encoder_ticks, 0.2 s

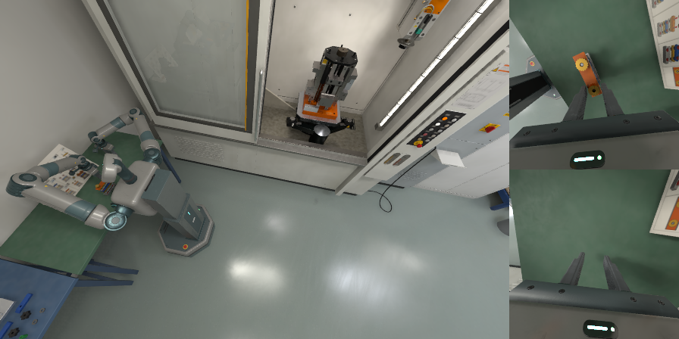R joints 101 53 -106 107 -86 82 -36, 581 -318 78, 0 0 -100, 100 -1 0, 46. L joints 127 -3 -126 102 -52 52 152, 503 -80 134, 0 0 -100, 96 -30 0, 36. Torso joints 685. Base. Camera -731 395 1460, 5 -52 -85, -98 -18 5
3196,2651,848,3266,1073,2977,1635,46,3497,2017,615,3213,1454,2643,3779,36,685,0,0,2048

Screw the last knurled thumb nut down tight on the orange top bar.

3196,2651,848,3267,1073,2977,1635,46,3497,2017,615,3213,1454,2644,3778,14,685,0,0,2048
